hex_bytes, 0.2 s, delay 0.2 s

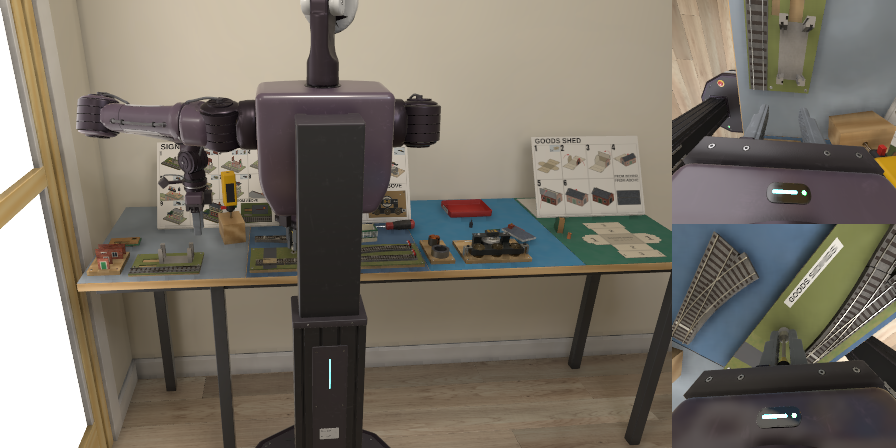R -120 755 1576, 0 100 0, 78 -1 -63, 13. L -395 677 1526, 0 100 -1, -9 1 100, 43. Base. Camera 792, 1 40 92, 100 -1 0

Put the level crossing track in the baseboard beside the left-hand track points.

7F9807829800800800FFE8008008008008008009BC800800800
